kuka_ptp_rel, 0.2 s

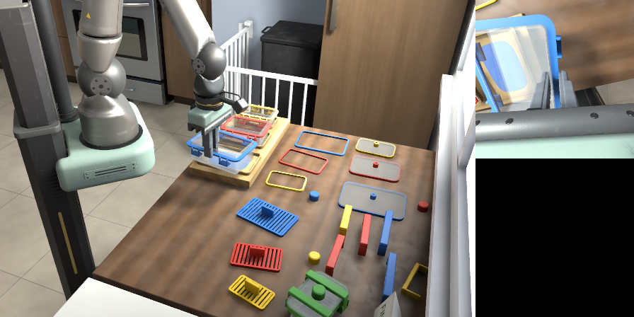R joints 10 7 -39 141 7 33 -1, 246 -221 115, -1 0 -100, -80 -59 1, 11. Torso joints 495. Base. Camera -36 -1087 686, 31 78 -55, 93 -37 1

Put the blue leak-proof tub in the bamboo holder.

PTP_REL {A1 -3.57, A2 1.34, A3 3.76, A4 -0.15, A5 0.10, A6 -1.27, A7 0.63}
GRIP(0.0)
